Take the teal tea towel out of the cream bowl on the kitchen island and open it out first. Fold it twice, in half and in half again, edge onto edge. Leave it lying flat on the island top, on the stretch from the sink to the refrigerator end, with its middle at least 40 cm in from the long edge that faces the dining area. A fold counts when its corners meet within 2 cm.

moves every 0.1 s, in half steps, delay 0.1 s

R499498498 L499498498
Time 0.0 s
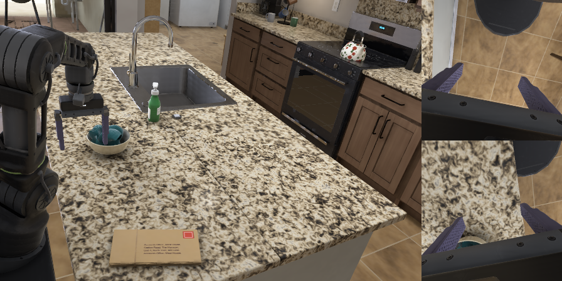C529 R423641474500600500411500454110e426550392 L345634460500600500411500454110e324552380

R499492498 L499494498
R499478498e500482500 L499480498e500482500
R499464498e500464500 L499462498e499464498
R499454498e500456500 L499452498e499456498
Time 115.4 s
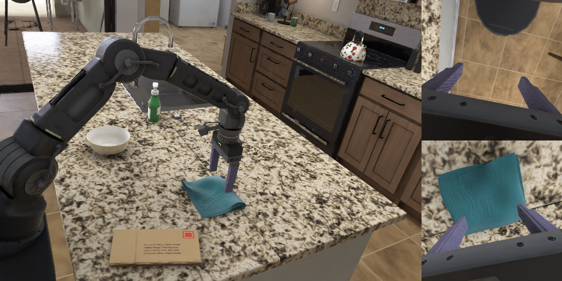C529 R526660474499600501457498590095e456559440 L345622460500600500411500454110e324539380

R437492462500496500460
R455494473500496500460
R476496485498498501460
R490498495498500501460
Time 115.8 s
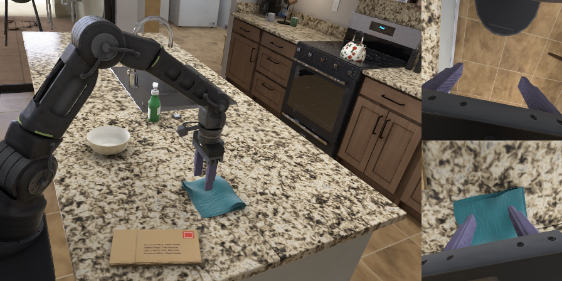C529 R513658466500600502455498589061e448549429 L345622460500600500411500454110e324539380

hold
R499498498
hold
hold
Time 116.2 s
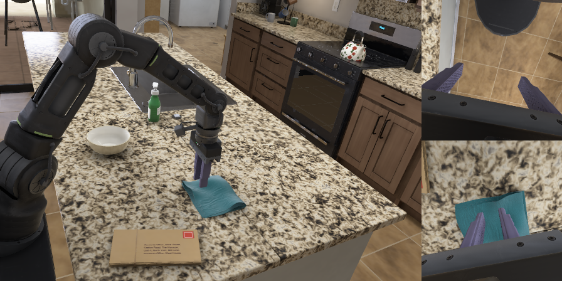C529 R512657466500600501455499589025e448548428 L345622460500600500411500454110e324539380

hold
R513504487500494500494
R528512476503488501500
R538524468503484501500
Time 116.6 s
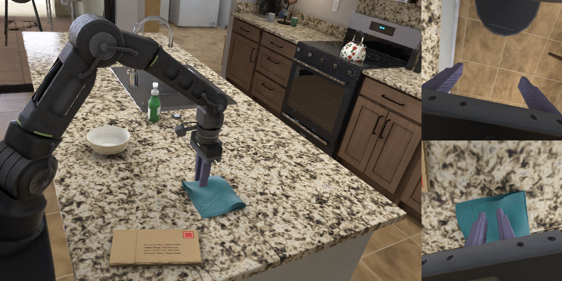C529 R513658465500600501453499588021e448549429 L345622460500600500411500454110e324539380

R539532466503482501500
R525538475
R507538489
R494528494
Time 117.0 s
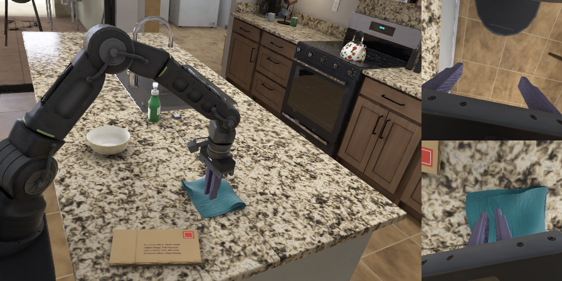C529 R521665459498600502444497583015e453554433 L345622460500600500411500454110e324539380

R489516493
R487510494
R487510494
R492508496
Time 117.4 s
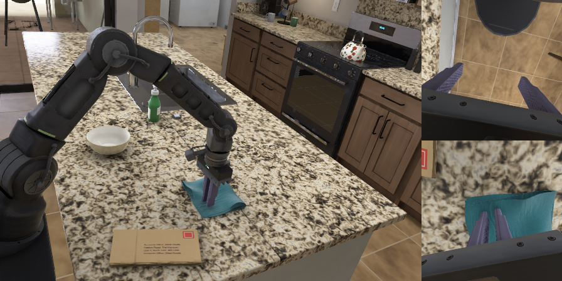C529 R519670458498600502444497583015e454554434 L345622460500600500411500454110e324539380

R497504497500498500516
hold
R499500498500500500500
hold
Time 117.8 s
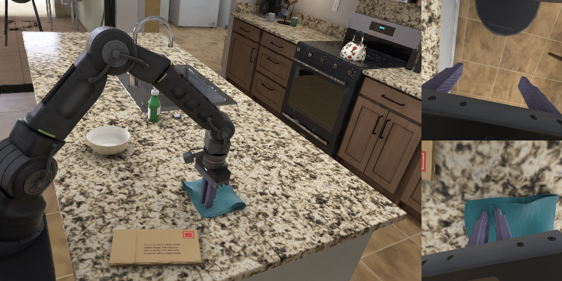C529 R519671457498600502443497582015e454554434 L345622460500600500411500454110e324539380

hold
hold
R497500499500500500516
R493500504
